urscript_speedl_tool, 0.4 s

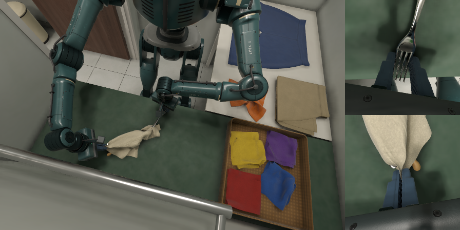R -266 692 111, 25 97 5, 31 -3 -95, 2. L -3 728 312, 1 100 1, -87 0 49, 24. Base. Camera 1530, 4 93 36, 100 -5 0

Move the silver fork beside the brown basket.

speedl(in_tool([-0.023, 0.007, -0.005, 0.00, 0.00, 0.00]), a=5) # right
rq_move(255) # right
speedl(in_tool([-0.013, -0.003, -0.001, -0.01, 0.03, -0.02]), a=5) # left
rq_move(209) # left
set_base([0.000, 0.000, 0.000])
